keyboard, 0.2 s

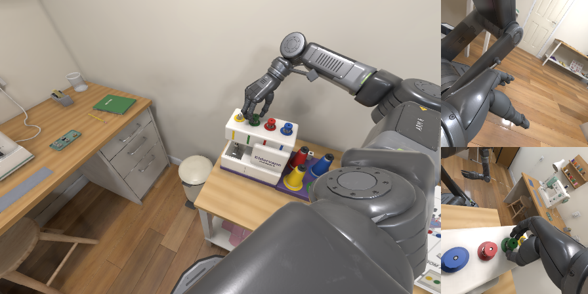R 128 393 479, -1 100 0, -89 0 -45, 32, tips 15 23 124, 23 70 125, 7 70 125, -10 41 66, -21 39 59. L -220 879 -345, 12 47 -88, -99 3 -12, 96, tips 15 12 123, 21 -106 124, 4 -106 125, -13 -107 122, -28 -104 102. Base. Head -37 49. Camera 1418, 1 76 65, 100 -1 0

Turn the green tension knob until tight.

R> a1 q9
